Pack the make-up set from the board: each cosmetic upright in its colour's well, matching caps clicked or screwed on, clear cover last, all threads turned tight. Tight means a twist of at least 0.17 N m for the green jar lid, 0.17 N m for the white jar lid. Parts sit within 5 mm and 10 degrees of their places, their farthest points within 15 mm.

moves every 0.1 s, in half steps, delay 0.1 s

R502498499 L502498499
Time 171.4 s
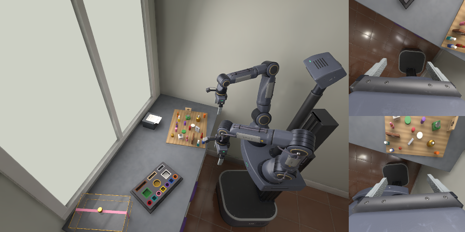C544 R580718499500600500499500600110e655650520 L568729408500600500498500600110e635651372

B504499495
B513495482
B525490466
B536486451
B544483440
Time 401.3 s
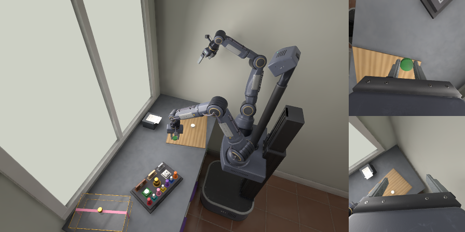C544 R557667577469588536576500565105e644650543 L503765464500600500400500498035e561660437

L453498395500462500500
L453498395501462502500
L453500393501462502500
L453500395498462501500
L456500398498464501500
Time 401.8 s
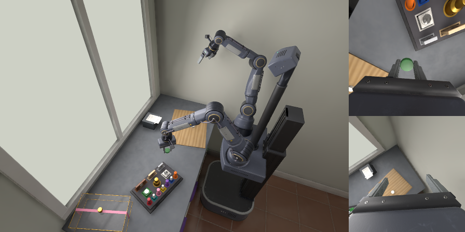C544 R557667577469588536576500565105e644650543 L491765436500600500407500463035e556662428

L454500397498464501500
L454498397500462500500
L453498393500460500500
L454500397501462502500
L454500397501464502500
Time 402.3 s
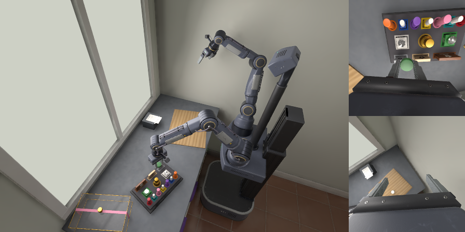C544 R557667577469588536576500565105e644650543 L478765408501600500426500433035e547669420

L454502397500462500500
L454506399498466501500
L454512397498470501500
L462526409501478502500
L471544434501488502500
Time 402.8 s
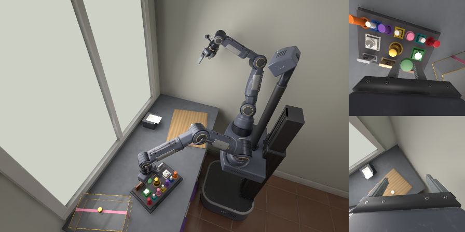C544 R557667577469588536576500565105e644650543 L466767381501600500450500414035e536683410

L484546461
L493534485
L499516498
L502504501
hold
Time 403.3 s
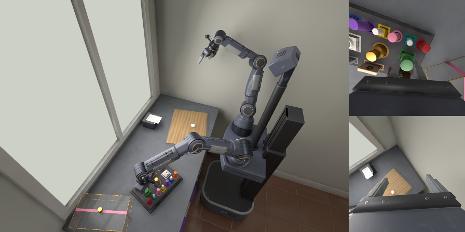C544 R557667577469588536576500565105e644650543 L462776374500600500452500412035e531694403

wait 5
L504498501
L505498503
hold
hold
hold
L503506497500498500500
L505514494
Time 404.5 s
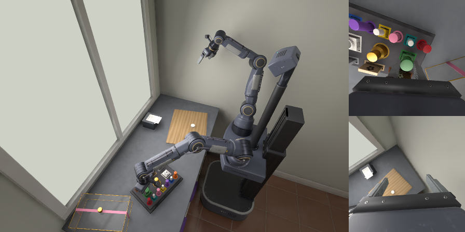C544 R557667577469588536576500565105e644650543 L463776374500600500452500412035e531694404

L503518497
L502514501
L501510504
L500514506500504500500
L500514506502532499500
